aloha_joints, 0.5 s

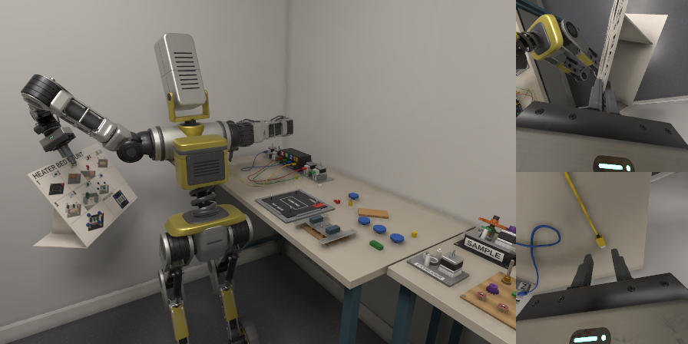R joints 83 70 -89 119 -114 73 -123, 451 -298 65, 38 -3 -92, 8 100 0, 34. L joints 10 134 -28 107 -33 95 138, 219 421 221, -39 -33 -86, 44 75 -49, 3. Torso joints 339. Base. Camera -1132 318 573, 84 -43 -32, -46 -89 0
[0.183, 2.336, -0.493, 1.862, -0.577, 1.659, 2.412, 0.03, 1.450, 1.229, -1.556, 2.084, -1.987, 1.279, -2.148, 0.31, 0.339, 0.000, 0.000, 0.000]

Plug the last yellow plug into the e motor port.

[0.182, 2.335, -0.491, 1.859, -0.574, 1.664, 2.411, 0.00, 1.433, 1.227, -1.563, 2.078, -2.000, 1.257, -2.160, 0.31, 0.339, 0.000, 0.000, 0.000]
